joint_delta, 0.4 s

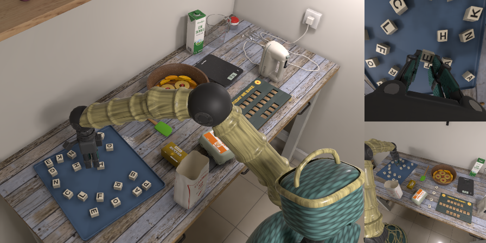R joints 141 -10 8 83 4 -57 -32, 834 -46 82, 0 0 -100, 68 -73 0, 27. Torso joints 481. Base. Camera 147 506 1217, 33 -59 -74, -85 -52 4

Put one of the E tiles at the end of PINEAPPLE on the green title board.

R562523442591535517562473 B500500500
